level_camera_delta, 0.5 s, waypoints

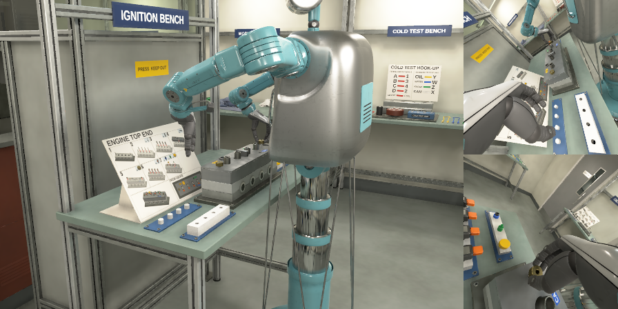R 131 406 1839, -1 100 0, 100 1 6, 19, tips 16 28 125, 24 61 125, 6 63 125. L -130 309 1260, 0 100 0, 3 0 -100, 41, tips 15 -19 125, 24 -75 125, 6 -75 125. Base. Camera 572, 0 25 97, 100 0 0

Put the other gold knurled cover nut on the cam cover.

R499510500500500499485t500507498i499498499m500496498 L500500500500500500501t500501500i500500500m500500500 B500500500
